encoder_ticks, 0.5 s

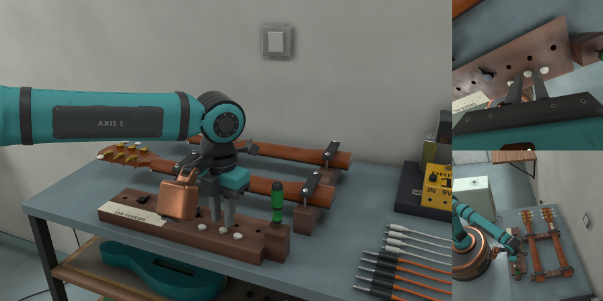R joints 46 15 85 0 80 148, 579 -537 65, 0 1 -100, -24 -97 -1, 23. Base. Camera -72 -845 555, 83 37 -42, 39 -92 -4
2573,2217,3017,2051,2960,3728,23,0,0,2048

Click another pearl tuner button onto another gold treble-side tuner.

2573,2219,3039,2051,2936,3728,23,0,0,2048
